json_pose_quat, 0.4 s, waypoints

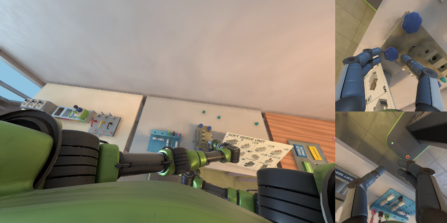R 151 -152 75, 0 0 -100, -71 71 0, 26, tips 0 -22 145, 12 21 147, -12 21 146. L 328 -285 146, 0 1 -100, 84 55 0, 42, tips 0 30 146, 12 -29 147, -12 -29 147. Base. Camera 98 7 1022, 50 9 -86, 16 -99 0
{"right": {"position": [0.151, -0.152, 0.075], "rotation": [0.002, -0.382, 0.924, -0.001], "gripper": 0.026, "thumb": [0.000, -0.022, 0.145], "index": [0.012, 0.021, 0.147], "middle": [-0.012, 0.021, 0.146]}, "left": {"position": [0.328, -0.285, 0.146], "rotation": [0.002, -0.475, -0.880, -0.002], "gripper": 0.042, "thumb": [0.000, 0.030, 0.146], "index": [0.012, -0.029, 0.147], "middle": [-0.012, -0.029, 0.147]}, "base": [0.000, 0.000, 0.000]}

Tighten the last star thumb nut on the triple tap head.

{"right": {"thumb": [0.000, -0.023, 0.145], "index": [0.012, 0.021, 0.146], "middle": [-0.012, 0.022, 0.146]}, "left": {"position": [0.328, -0.285, 0.135], "rotation": [0.000, -0.476, -0.880, -0.001]}}
